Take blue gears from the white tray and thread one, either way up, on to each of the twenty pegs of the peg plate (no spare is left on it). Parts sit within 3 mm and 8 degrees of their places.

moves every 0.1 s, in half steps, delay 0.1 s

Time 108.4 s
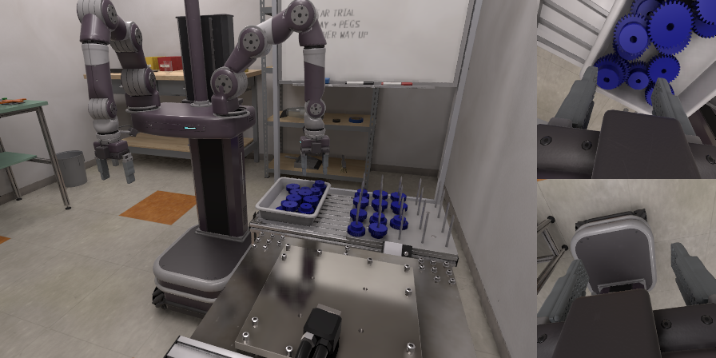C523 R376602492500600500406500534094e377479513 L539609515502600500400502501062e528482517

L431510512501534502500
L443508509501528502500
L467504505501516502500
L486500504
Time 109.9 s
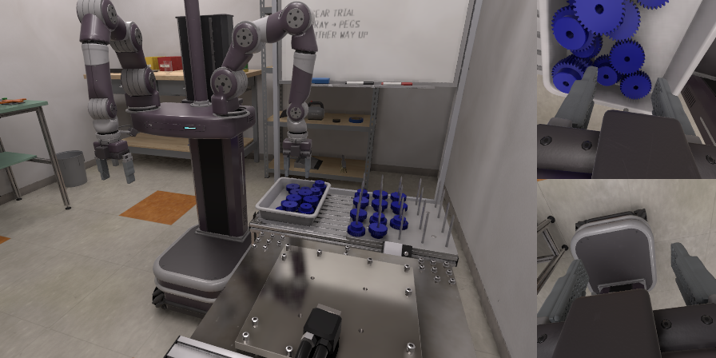C523 R376602492500600500406500534094e377479513 L525613517500600500403500526059e526486517

L500566500
L499554503
L499538503
L496520502
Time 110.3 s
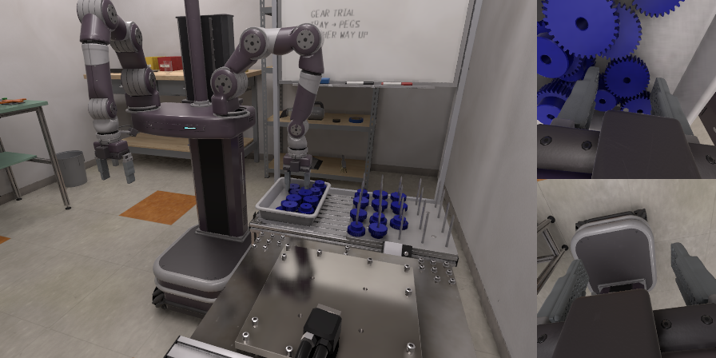C523 R376602492500600500406500534094e377479513 L526627517499600500405499530059e533500514

hold
L500498500
L500498500499500498483
L500498500
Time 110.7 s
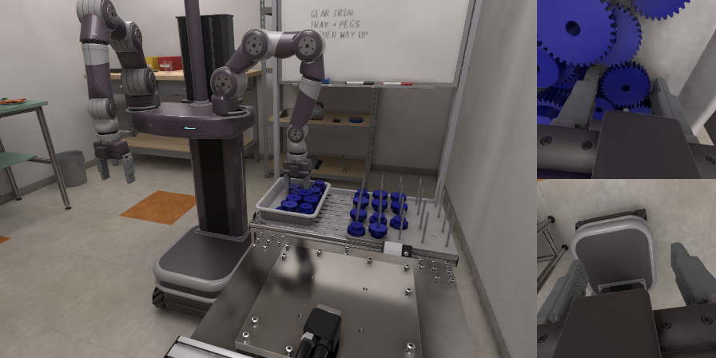C523 R376602492500600500406500534094e377479513 L525629517500600500405500530059e534503514

hold
hold
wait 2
L498476501
L498450501
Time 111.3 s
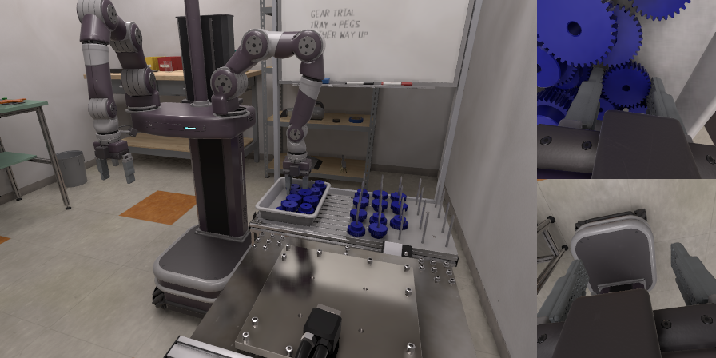C523 R376602492500600500406500534094e377479513 L525629517500600500405500530051e534503514

L498424501500498500500
L501412497501494502500
L512422486499486503500
L522444471499480503500
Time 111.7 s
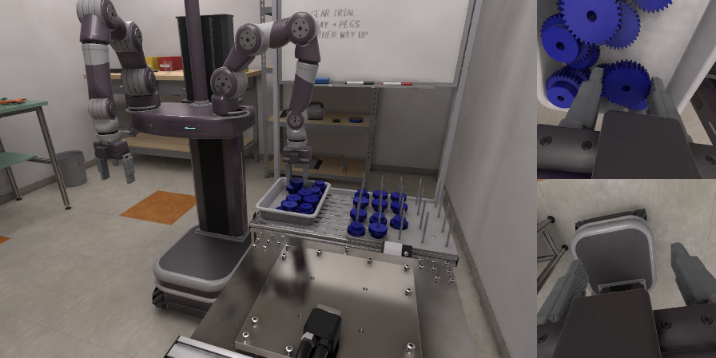C523 R376602492500600500406500534094e377479513 L526616517501600500404501528051e527489516

L538466457501472502500
L547478447500466500500
L547482443500462500500
L545482442499464498500
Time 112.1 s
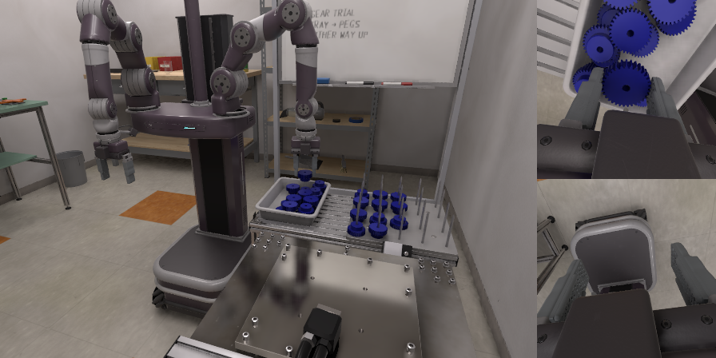C523 R376602492500600500406500534094e377479513 L533608508500600500400500510051e522481512

L545480443497464499500
L544480446497464499500
L545478448498462501500
L545478448498462501500
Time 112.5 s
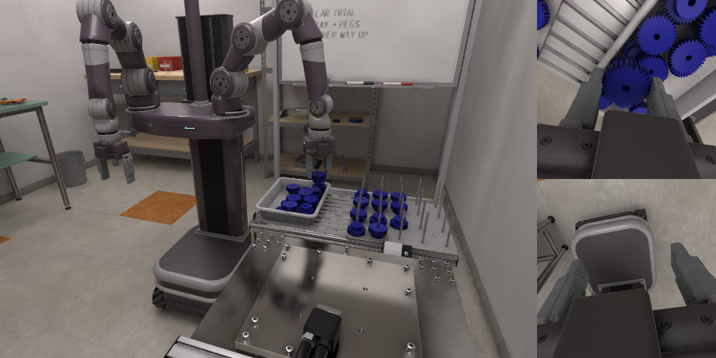C523 R376602492500600500406500534094e377479513 L543604497500600500401500483051e521481507

L545480448498464501500
L543480449499464498500
L544482451499464498500
L545484448499464498500
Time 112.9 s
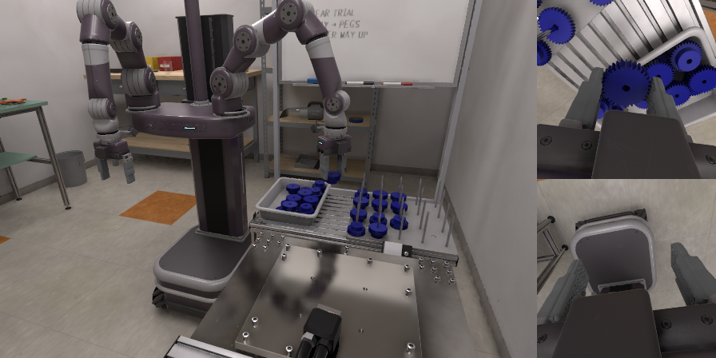C523 R376602492500600500406500534094e377479513 L552600486500600500410500457051e522482503

L547492447498464501500
L547496447497464499500
L548498449497464499500
L548498449499464498500
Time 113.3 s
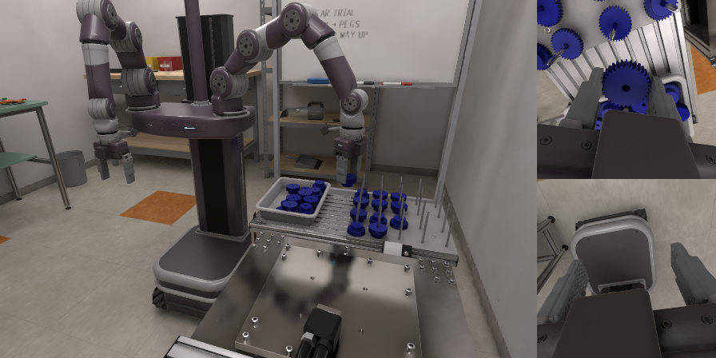C523 R376602492500600500406500534094e377479513 L562599475499600500424500435051e524488498

L541498454499468498500
L534498462499474498500
L519498479497484499500
hold
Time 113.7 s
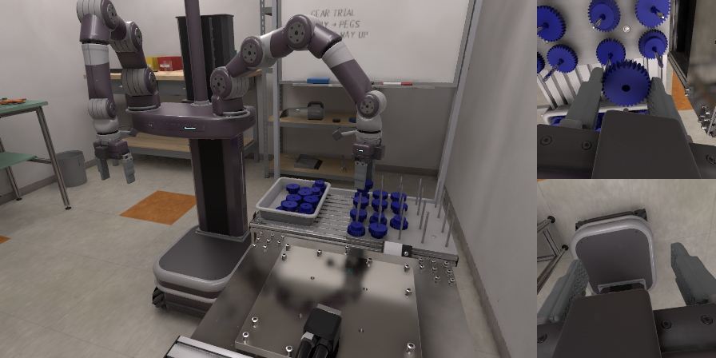C523 R376602492500600500406500534094e377479513 L571599465500600501441500419051e527495493

hold
hold
B500501500
B504509500
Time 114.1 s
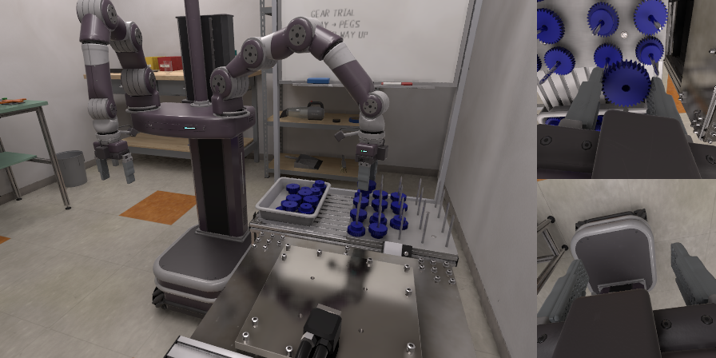C523 R376602492500600500406500534094e377479513 L572599464500600500443500418051e528496493

L501498502 B509523500
B515537500
B518546500
B519549500
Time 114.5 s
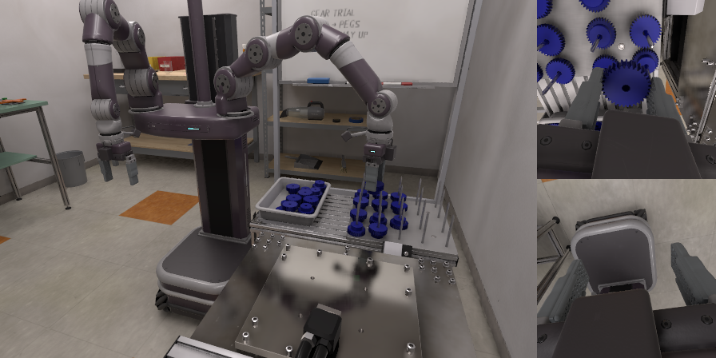C523 R382602487500600499406500534094e384479507 L578598459501600499443500418051e534496487

B517544500
B513533500
B506517500
hold
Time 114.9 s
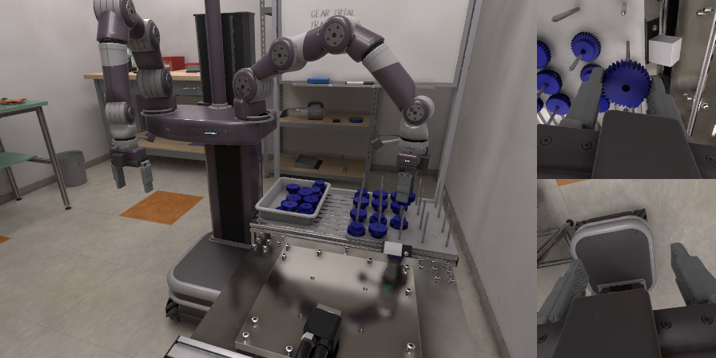C523 R398602473500600500406500534094e398479495 L594600445500600500443500418051e549496475

hold
hold
hold
hold
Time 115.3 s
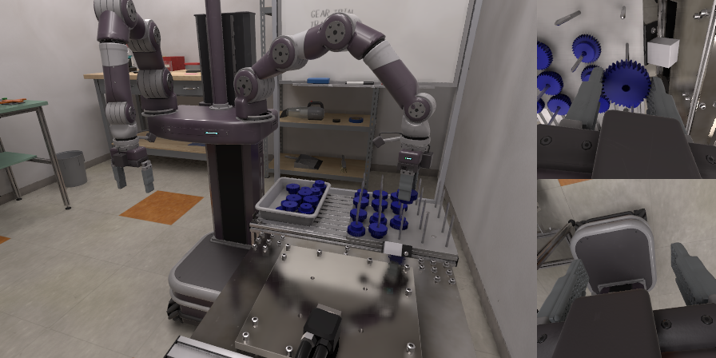C523 R398602474500600500406500534094e399479494 L594598446500600499443500418051e550496474

hold
hold
hold
hold
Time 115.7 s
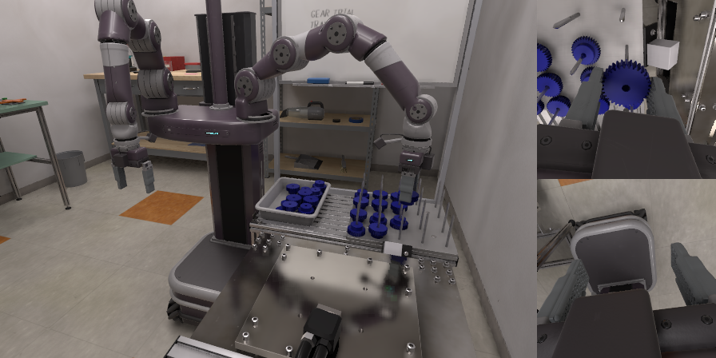C523 R398602473500600500406500534094e399479494 L594599445500600500443500418051e550496474

L496510502
L493520503
L493524503
L496522502
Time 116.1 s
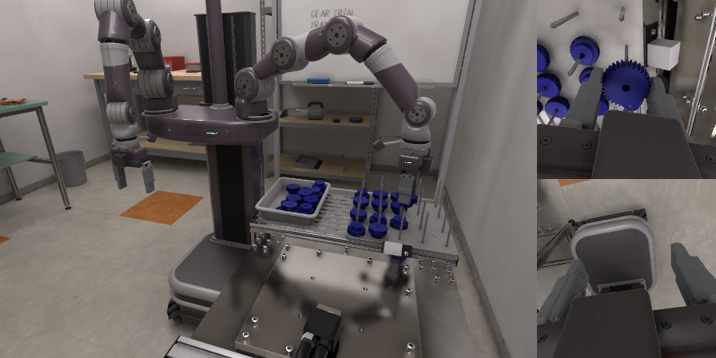C523 R398602473500600500406500534094e399479494 L594601445500600500443500418051e550497474

L499524503
L499532503
L499548503
L500562500
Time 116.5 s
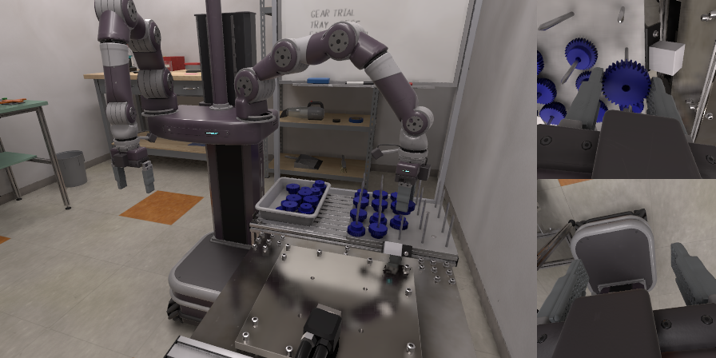C523 R398602473500600500406500534094e399479494 L593607446500600500443500418051e552501473

L498574501
L499576503
L499564503
L501542502499500498510
